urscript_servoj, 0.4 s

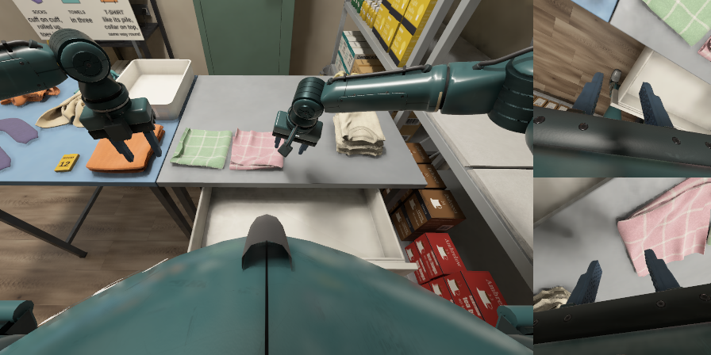R joints 92 23 -111 89 75 -58 -94, 548 -65 911, 33 9 -94, 20 97 17, 60. L joints 96 59 -98 106 92 -86 -118, 446 280 991, 0 0 -100, 26 -97 0, 50. Torso joints 428. Base. Head 0 53. Camera 104 0 1348, 61 0 -79, 0 -100 0
servoj([1.6070, 0.3999, -1.9290, 1.5486, 1.3073, -1.0160, -1.6461]) # right
rq_move(117) # right
servoj([1.6719, 1.0271, -1.7116, 1.8482, 1.6075, -1.5054, -2.0653]) # left
rq_move(138) # left
set_torso([0.428])
set_base([0.000, 0.000, 0.0000])
set_head([0.0003, 0.9186])

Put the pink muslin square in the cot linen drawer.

servoj([1.5454, 0.3258, -1.9150, 1.3653, 1.3315, -0.9602, -1.8292]) # right
rq_move(110) # right
